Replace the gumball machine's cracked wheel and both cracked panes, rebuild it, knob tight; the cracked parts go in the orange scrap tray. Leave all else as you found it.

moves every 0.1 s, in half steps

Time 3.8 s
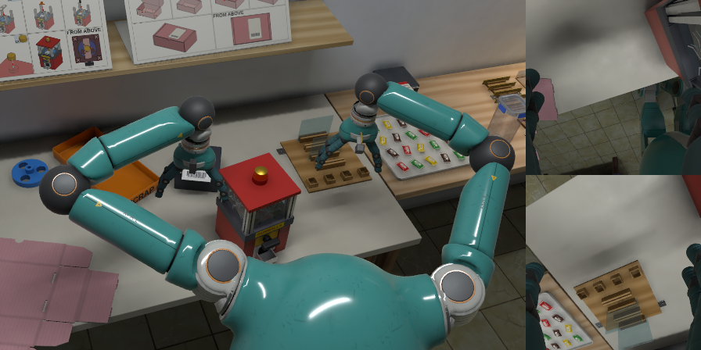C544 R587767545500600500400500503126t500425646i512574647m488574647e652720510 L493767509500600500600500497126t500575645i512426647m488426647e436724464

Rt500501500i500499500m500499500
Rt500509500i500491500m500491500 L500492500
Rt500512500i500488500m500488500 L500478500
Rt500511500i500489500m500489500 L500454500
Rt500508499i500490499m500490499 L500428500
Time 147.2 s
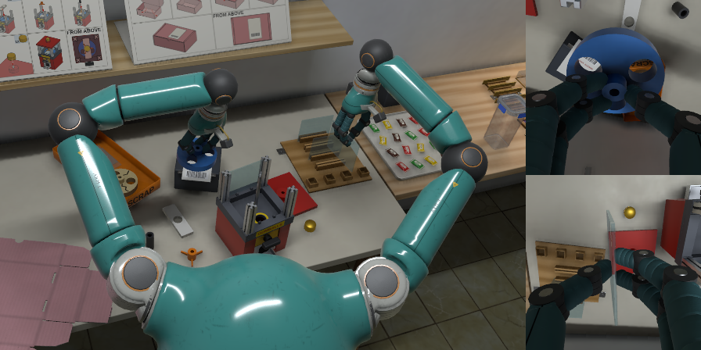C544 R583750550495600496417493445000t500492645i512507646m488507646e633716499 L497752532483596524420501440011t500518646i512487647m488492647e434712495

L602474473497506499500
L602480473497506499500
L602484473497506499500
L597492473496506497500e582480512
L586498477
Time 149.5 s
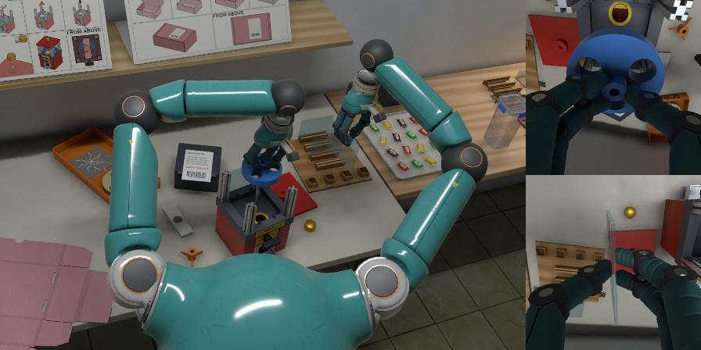C544 R583750550494600496417493445000t500492645i512507646m488507646e633716499 L532751523490597521416503446011t500518646i512487647m488492647e464707503

L500508500
L500506500
hold
L499502498
hold
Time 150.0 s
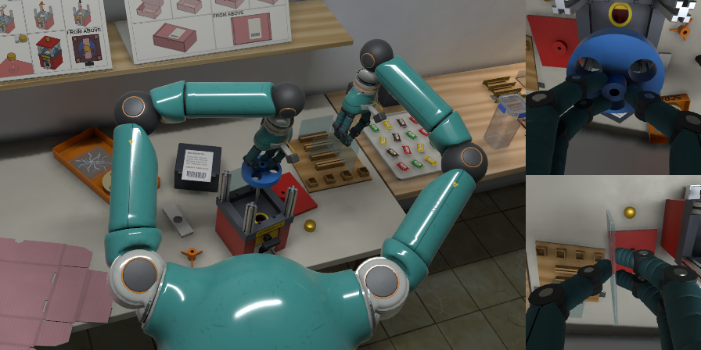C544 R583750550494600496417493445000t500492645i512507646m488507646e633716499 L532753523490597521416503446011t500518646i512487647m488492647e463707503

hold
L500498500
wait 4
L500506500
L500514500
L500522500
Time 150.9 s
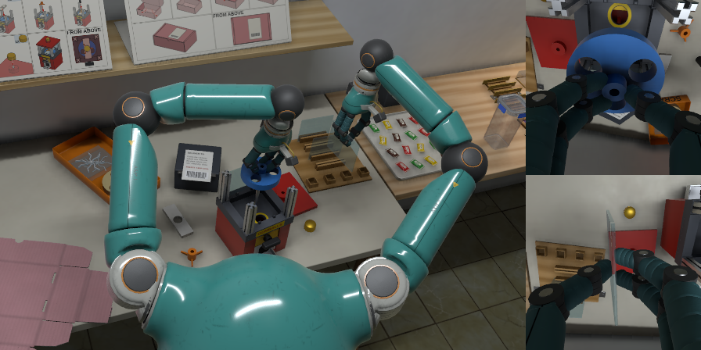C544 R583750550494600496417493445000t500492645i512507646m488507646e633716499 L532755523490597521416503446011t500518646i512487647m488492647e463708504

L500528500
L500538500501500502500
L500550500e503518510
L500556500500500504500i500513495m500508497e503518510
L500558500e506520510
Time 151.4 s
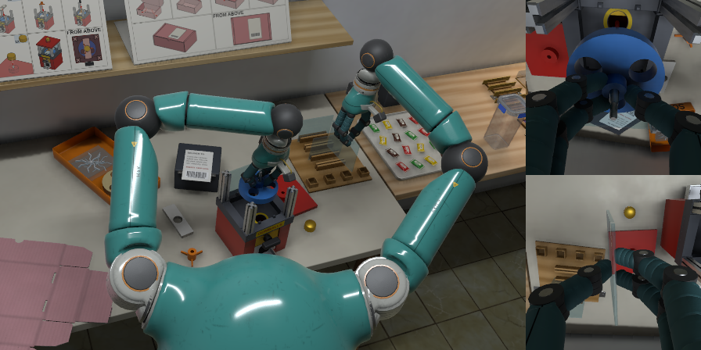C544 R583750550494600496417493445000t500492645i512507646m488507646e633716499 L531768523488597521416501446011t500518646i512487647m488492647e463713506

L500558500502500503500
L500556500502500503500
L500550500
L500544500501500502500
L500534500
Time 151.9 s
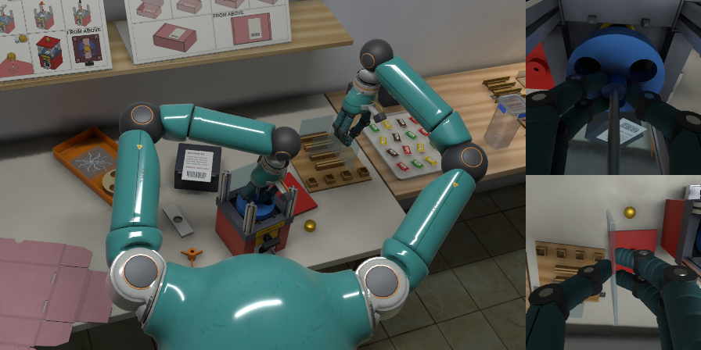C544 R583750550494600496417493445000t500492645i512507646m488507646e633716499 L532782523485596522416500445011t500518646i512487647m488492647e465719509

L500524500
L500520500
L500518500
hold
hold
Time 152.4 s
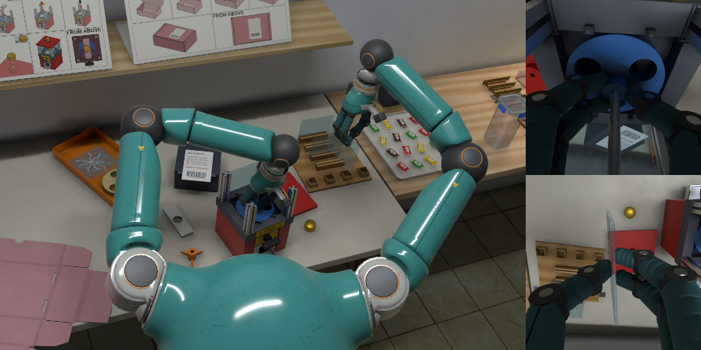C544 R583750550494600496417493445000t500492645i512507646m488507646e633716499 L532785523486596523416500445011t500518646i512487646m488492647e465722510

L498502501
hold
Lt500490496i500509496m500505498
L498504501t500497499i500503499m500502499
Lt500501500i500499500m500499500
L500504500t500502500i500498500m500498500
Lt500503500i500496500m500497500
Lt500504500i500495501m500496500
Lt500509500i500489501m500484500
Lt500509500i500488501m500483500
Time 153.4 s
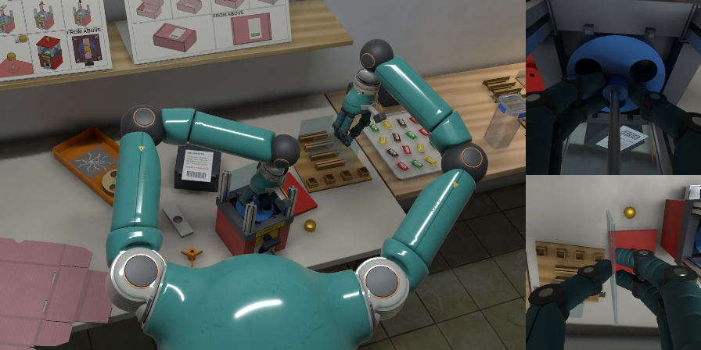C544 R583750549494600496417493445000t500492645i512507646m488507646e633716499 L532786523485596523416500446025t500525646i512482646m488483647e465722510

L498500501t500509500i500488501m500489500
L498488501t500513499i500483500m500490500
L500468500t500507500i500484500
L501442502t500501500i500494500e499466487
L500424500t500496500i500502500m500498500e499456482
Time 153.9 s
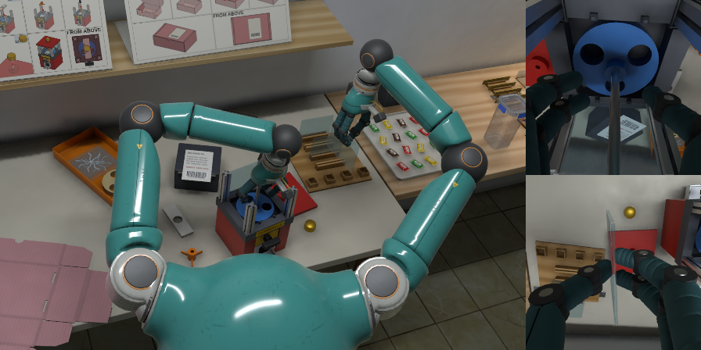C544 R583750550494600496417493445000t500492645i512507646m488507646e633716499 L532777523485596523416500446050t500535645i512465646m488470647e465718509

L500406500
L500394500t500497500i500504500
L497392502
L481412511
L445456528496500497500
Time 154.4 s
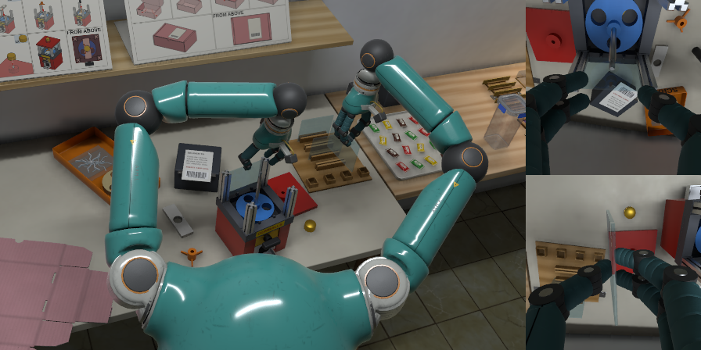C544 R584750549494600496417493445000t500492645i512507646m488507646e633716499 L528751525486596522416500446044t500531645i512469647m488470647e464707503

L414500543493500495500e423514493
L404526549493500495500
L409540542494500497500
L418558530494500497500
L428574519493500495500
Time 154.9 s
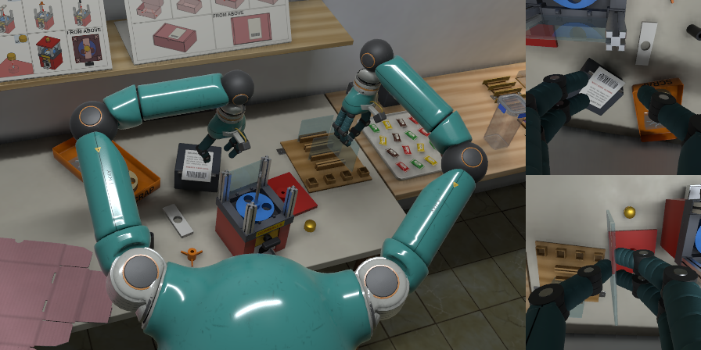C544 R583750550494600496417493445000t500492645i512507646m488507646e633716499 L504762535490598515416500446044t500531645i512469647m488470647e442715501

L438588507491500496500
L448596497492500498500e446546489
L459600488494500497500e452544488
L468600484493500495500e459542488
L472602479493500495500
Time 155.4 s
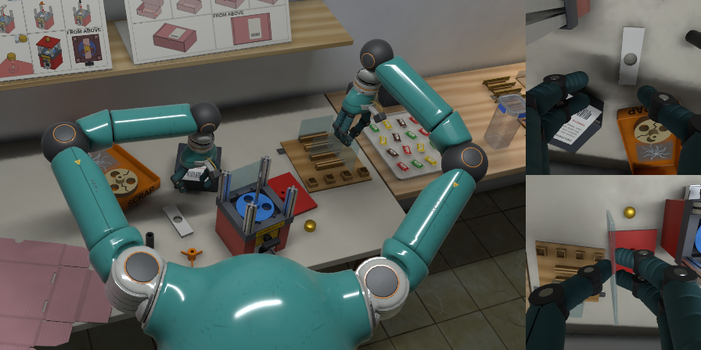C544 R583750550494600496417493445000t500492645i512507646m488507646e633716499 L493786533494599509416500446044t500531645i512470647m488470647e428728498

L475600480493500495500
L477594479494500497500
L480580481495500496500
L488554486496500497500
L493530492
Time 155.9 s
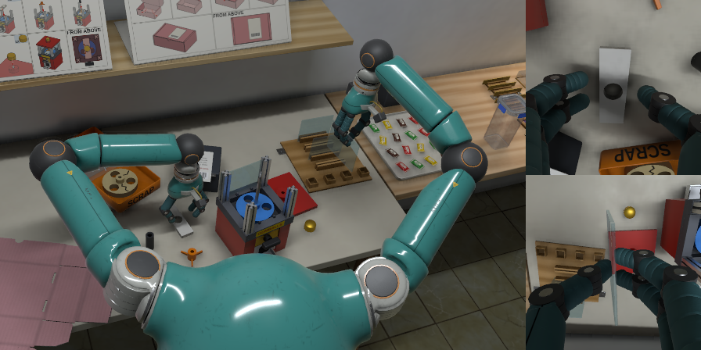C544 R583750550494600496417493445000t500492645i512507646m488507646e633716499 L487809528498600503416500446044t500531645i512470647m488470647e421739496

hold
hold
L500500500
L500500500
L500504500499500498500
L499514503
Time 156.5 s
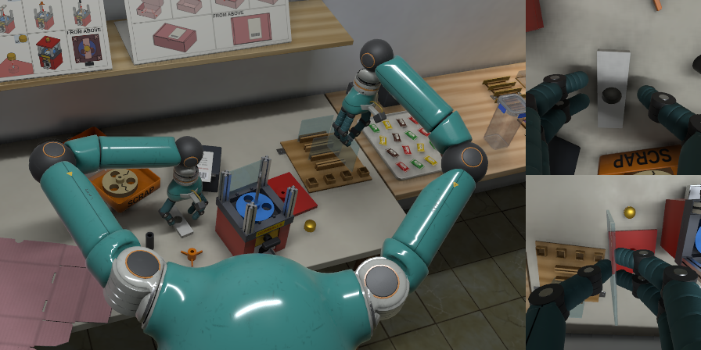C544 R583750550494600496417493445000t500492645i512507646m488507646e633716499 L487811528498600503416500446044t500531645i512470647m488470647e420740496

L497524504
L499534503
L499536503e508510507
L499528503
L501516502
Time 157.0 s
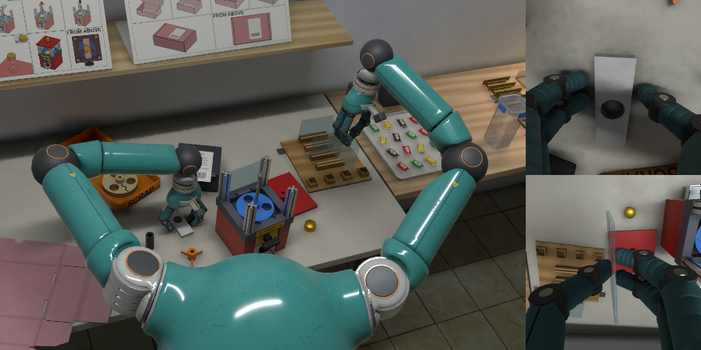C544 R583750550494600496417493445000t500492645i512507646m488507646e633716499 L487818529498600503416500446044t500531645i512470646m488470647e421743497

hold
L499506498
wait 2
Lt500495500i500504501m500505500
hold
Lm500505500
Lt500495500i500505500m500505500
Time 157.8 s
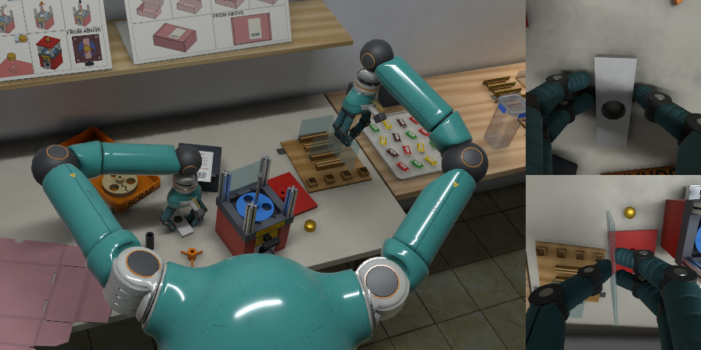C544 R584750550494600496417493445000t500492645i512507646m488507646e633716499 L487818529499600503416501446036t500527645i512472647m488475647e421743497

Lt500495500i500505500m500505500
Lt500495500m500505500
Lt500501500i500505500m500501500
Lt500501500i500505500
Li500505500
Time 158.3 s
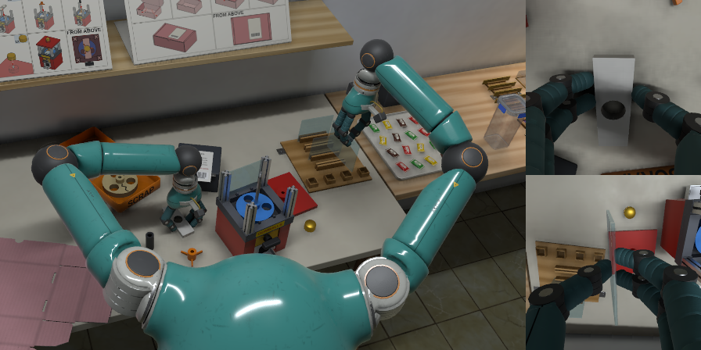C544 R584750550494600496417493445000t500492645i512507646m488507646e633716499 L487818529499600503416501446033t500526646i512475647m488476647e421743497

Li500505500
Li500505500
Li500505500
Li500506500
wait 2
Lt500497499i500503499m500503499
Lt500491498i500508498m500508498
Lt500485495i500512496m500512496
L496506497499500503500t500483494i500514496m500513496
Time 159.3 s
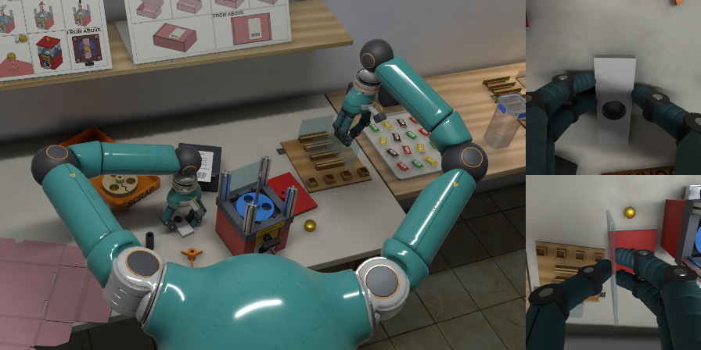C544 R583750550494600496417493445000t500492645i512507646m488507646e633716499 L487818529499600503416501446030t500525645i512477646m488478647e421743497

L498506497m500513496
hold
hold
L498494497
L498480497
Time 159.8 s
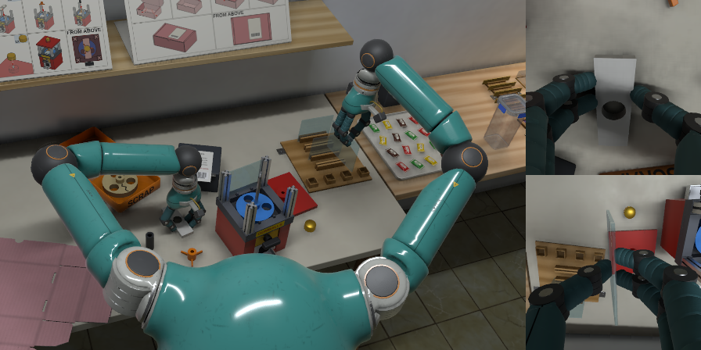C544 R583750550494600496417493445000t500492645i512507646m488507646e633716499 L487818528498600503416500446029t500524645i512477646m488478646e421743497

L501462497
L502448495
L503432485
L504420475
L507410471
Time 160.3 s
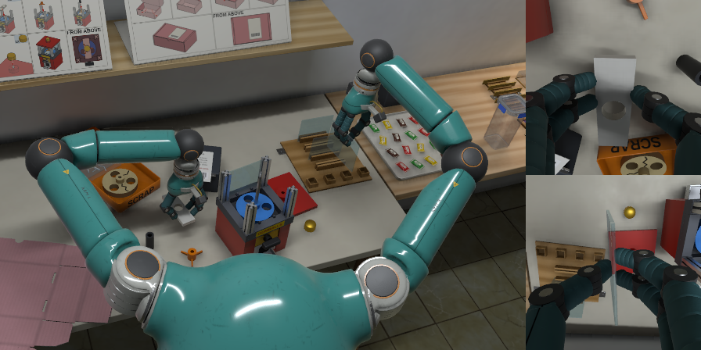C544 R583750550494600496417493445000t500492645i512507646m488507646e633716499 L488802525498600503416500446029t500524645i512477646m488478646e420736494

L509404470e498450485
L512404473e502450487
L516402475e510454492
L525404479e521454500
L537410484
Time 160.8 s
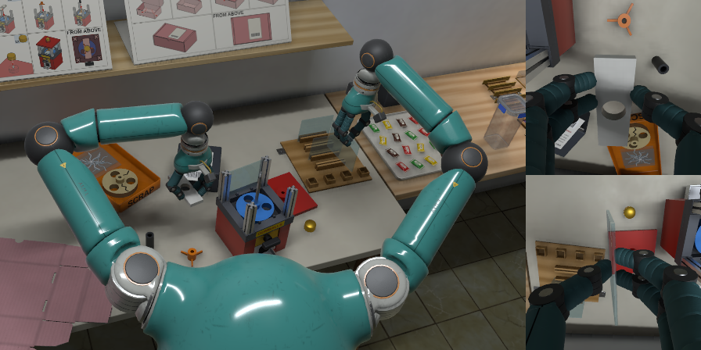C544 R583750550494600496417493445000t500492645i512507646m488507646e633716499 L493773518498600503416500446029t500524645i512477646m488478646e422723492

L550416491500500500500
L563424495
L577438498
L588452501e580466529
L594466505e586470528
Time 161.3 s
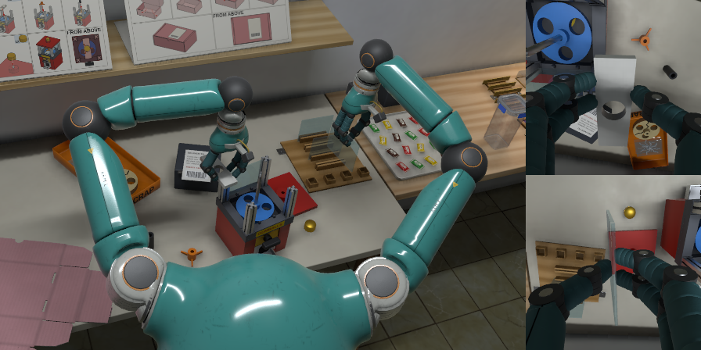C544 R583750550495600496417493445000t500492645i512507646m488507646e633716499 L513756517498600503416500446029t500524645i512477646m488478646e439713499

L597476506502500499500e589476524
L592486506e584484520
L581494505e575492515
L558496506e555494508
L534498504
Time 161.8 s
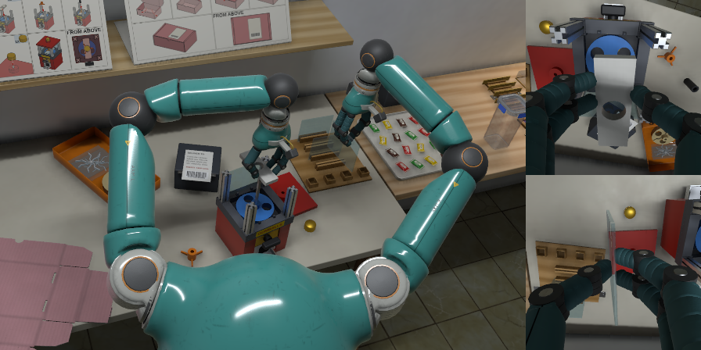C544 R584750550494600496417493445000t500492645i512507646m488507646e633716499 L534753518498600503416500446029t500524645i512477646m488478646e461709504

L514498501
hold
L500500500
hold
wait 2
L500508500501504497500
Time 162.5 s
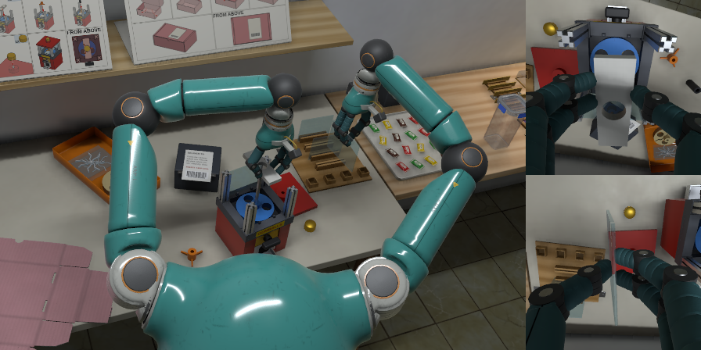C544 R583750550494600496417493445000t500492645i512507646m488507646e633716499 L535753518498600504416501446029t500524645i512477646m488478646e463709504

L498518501501506497500
L497530499502504499500
L499538498
L500532500
L498522501
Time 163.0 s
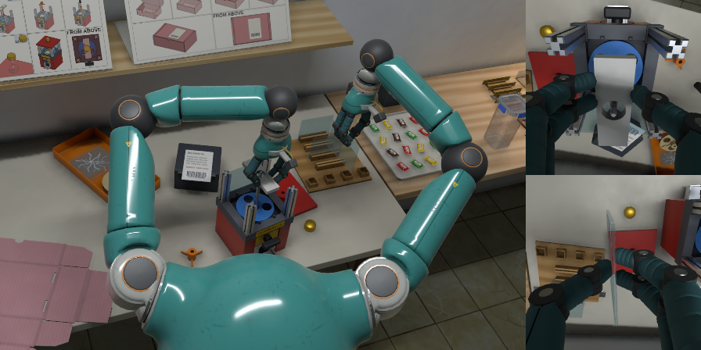C544 R583750550494600496417493445000t500492645i512507646m488507646e633716499 L535760518500600505414502448029t500524645i512477646m488478646e461712506

L500512500
hold
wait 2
L500500500
L500504500
L500508500
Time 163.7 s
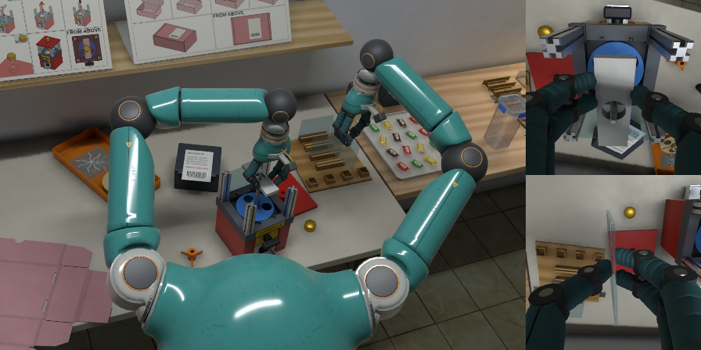C544 R583750550494600496417493445000t500492645i512507646m488507646e633716499 L535762518500600505414502448029t500524645i512477646m488478646e461713506

L500508500
L500506500
L500506500
hold
L498502501
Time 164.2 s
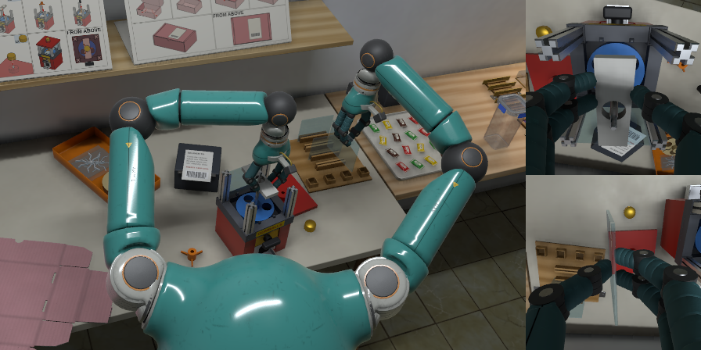C544 R583750550494600496417493445000t500492645i512507646m488507646e633716499 L535764518500600505414502448029t500524645i512477646m488478646e461714507

hold
L500500500
hold
L500504500
L500514500
L500530500
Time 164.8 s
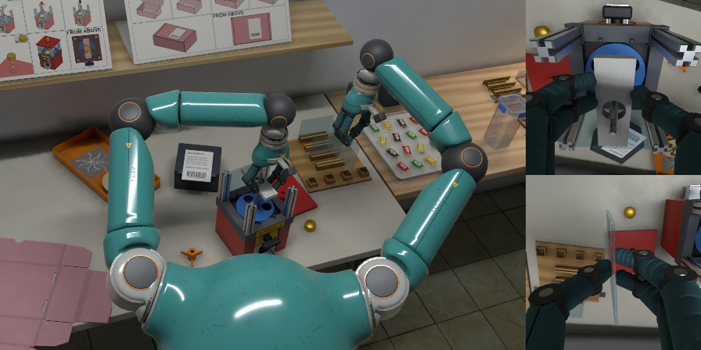C544 R583750550494600496417493445000t500492645i512507646m488507646e633716499 L534767518500600505414502448029t500524645i512477646m488478646e460715507

L500546500e497516506
L500556500e498520508
L500558500e496524509
L500548500
L500536500
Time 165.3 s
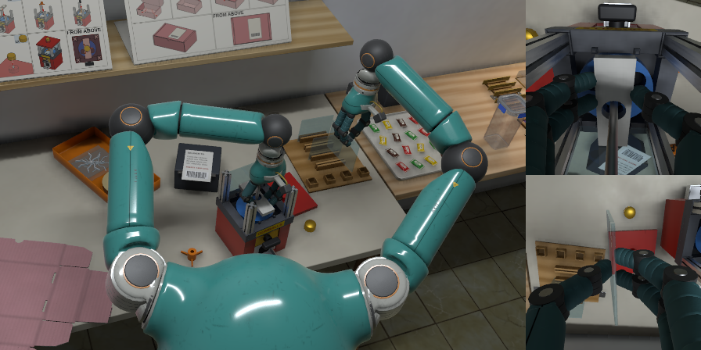C544 R583750550494600496417493445000t500492645i512507646m488507646e633716499 L534780518500600505414502448029t500524645i512477646m488478646e460721509

L500520500
hold
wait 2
L500502500
L500504500
L500508500
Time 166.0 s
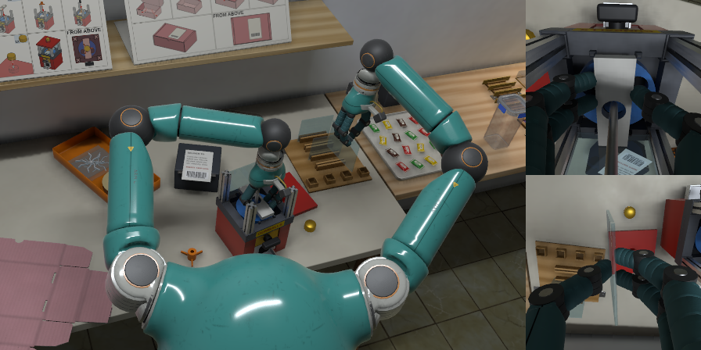C544 R583750550494600496417493445000t500492645i512507646m488507646e633716499 L534783518500600505414502448029t500524645i512477646m488478646e459722510

L500508500
L500508500
L500508500
L500510500
L500510500
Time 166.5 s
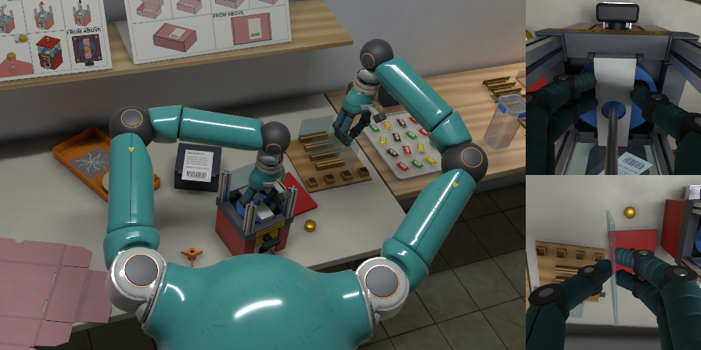C544 R583750549494600496417493445000t500492645i512507646m488507646e633716499 L535785518500600505414503448029t500524645i512477646m488478646e460724510

L500508500
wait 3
L499504503t500492498i500506499m500507498
Lt500501500i500501500m500501500
Lt500502500i500499500m500498500
Lt500503500i500497500m500497500
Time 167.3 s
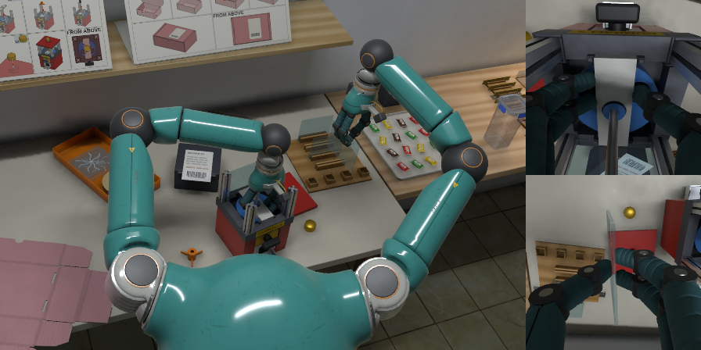C544 R583750549494600496417493445000t500492645i512507646m488507646e633716499 L535785518500600506414503448033t500527645i512476647m488477647e460724510

Lt500503500i500496500m500496500
Lt500503500i500496500m500496500
Lt500502500i500497500m500496500
L500498500i500498500m500497500
L500488500
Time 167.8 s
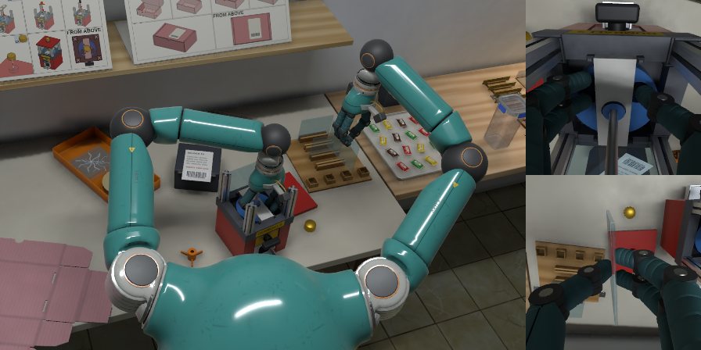C544 R583750550494600496417493445000t500492645i512507646m488507646e633716499 L535785518499600506414502448040t500529645i512472647m488472647e460724510

L500470500i500499500
L498446501t500501500
L500426500
L502408499e506454483
L500396500e508446477
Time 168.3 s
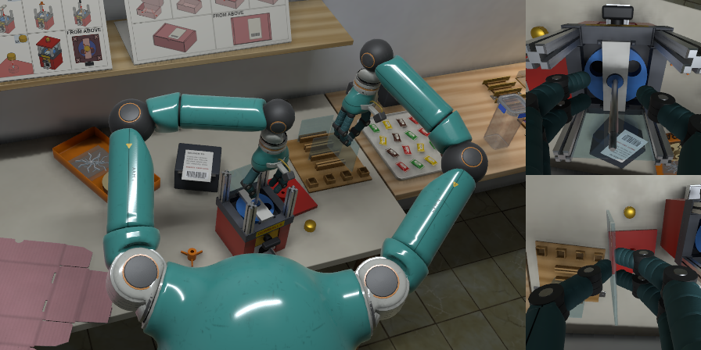C544 R583750550494600496417493445000t500492645i512507646m488507646e633716499 L535766518500600505414503448042t500530645i512471647m488471647e460716507

L497394499e508450477
L481412495498502501500e494464481
L444456485498508501500e454486482
L413498480498512501500e417508482
L401522478498514501500e403518478
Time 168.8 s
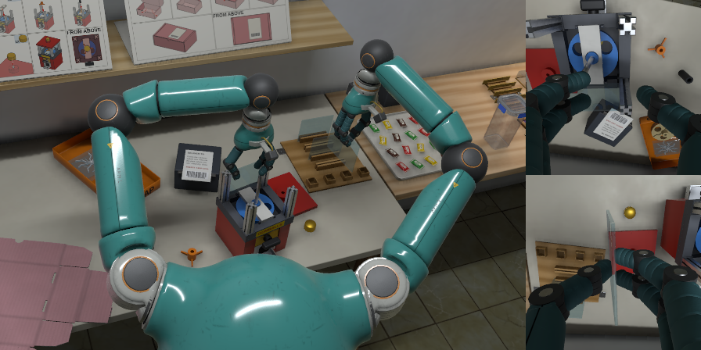C544 R583750550494600496417493445000t500492645i512507646m488507646e633716499 L521753515500600504411502454042t500530645i512471647m488471647e451710502

L401530475497514499500
L404534476497514499500
L404536476497514502500
L404538476497512502500
L405538477497512502500
